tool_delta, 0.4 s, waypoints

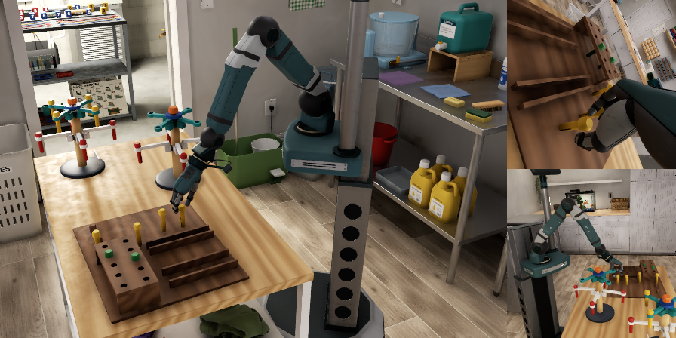R -224 890 1473, -21 97 15, -60 0 -80, 22, tips 15 21 124, 15 72 125, 6 44 74. Base. Camera 978, 0 46 89, 100 0 0

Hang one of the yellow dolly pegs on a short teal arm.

R500500500500500500493t500505500i499496500m499500500 B500500500
